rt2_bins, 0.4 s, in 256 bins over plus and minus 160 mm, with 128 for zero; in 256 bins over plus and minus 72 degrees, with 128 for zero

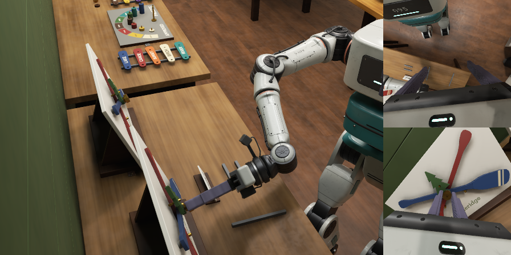R 768 -160 182, 85 -41 -34, -50 -43 -75, 27. L 350 130 433, 0 0 -100, 0 100 0, 128. Base. Camera 1249 396 997, -52 -59 -61, -74 68 -3

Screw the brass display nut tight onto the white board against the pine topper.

0 128 128 128 108 139 136 177 128 128 128 128 128 128 0 128 128 128
